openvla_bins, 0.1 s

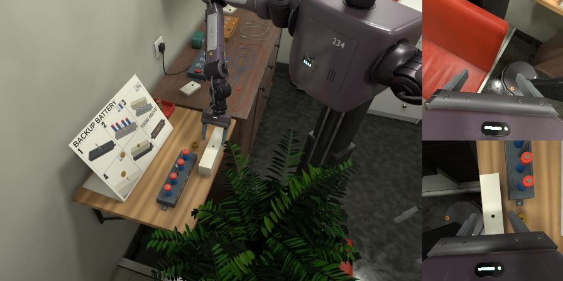R 9 -3 1256, -12 89 44, -95 -24 21, 72. L 556 276 863, -57 59 58, -11 -75 65, 110. Base. Camera 1879, 1 -68 -74

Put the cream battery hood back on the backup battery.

128 131 131 128 127 127 167 128 128 128 128 128 128 255 128 128 128
